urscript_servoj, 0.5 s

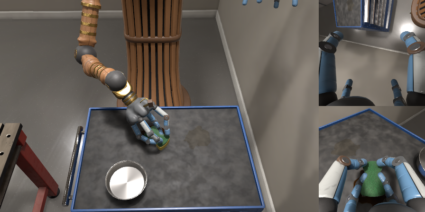R joints 32 30 -56 101 42 -66 119, 786 27 1000, 51 60 -62, 26 -79 -55, 45, tips 0 -32 179, 32 0 178, 2 33 179, -31 3 179. L joints 10 116 77 147 -107 -109 -109, 271 521 1283, 56 -9 -83, -58 -75 -31, 195, tips 0 110 179, 110 0 179, 0 -110 179, -110 0 179. Torso joints 423. Camera 1364 9 1917, -62 2 -78, 2 100 0
servoj([0.5544, 0.5280, -0.9811, 1.7706, 0.7253, -1.1541, 2.0743]) # right
rq_move(196) # right
set_thumb([0.000, -0.032, 0.179]) # right
set_index([0.032, 0.000, 0.178]) # right
set_middle([0.002, 0.033, 0.179]) # right
set_ring([-0.031, 0.003, 0.179]) # right
servoj([0.1816, 2.0242, 1.3405, 2.5606, -1.8631, -1.8996, -1.9077]) # left
rq_move(0) # left
set_thumb([0.000, 0.110, 0.179]) # left
set_index([0.110, 0.000, 0.179]) # left
set_middle([0.000, -0.110, 0.179]) # left
set_ring([-0.110, 0.000, 0.179]) # left
set_torso([0.423])

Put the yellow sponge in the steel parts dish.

servoj([0.5735, 0.4694, -0.9822, 1.8324, 0.6916, -1.1924, 2.0712]) # right
rq_move(218) # right
set_index([0.032, 0.000, 0.179]) # right
set_middle([-0.010, 0.024, 0.175]) # right
set_ring([-0.025, 0.010, 0.176]) # right
servoj([0.1770, 2.0232, 1.3380, 2.5617, -1.8618, -1.8999, -1.9042]) # left
